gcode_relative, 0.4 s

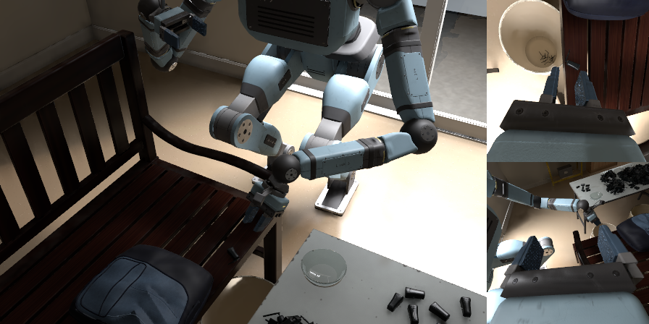R 406 -167 498, 19 96 -21, 98 -20 0, 94. L 661 191 138, 55 -26 -80, -20 -96 17, 30. Camera 1482 714 1131, -65 -43 -63, -53 85 -4

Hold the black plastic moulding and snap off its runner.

T1 G91 G1 X0.0 Y-0.1 Z0.0
T2 G91 G1 X28.1 Y-24.9 Z-37.7 A8.9 B0.8 C-10.4 S29.7
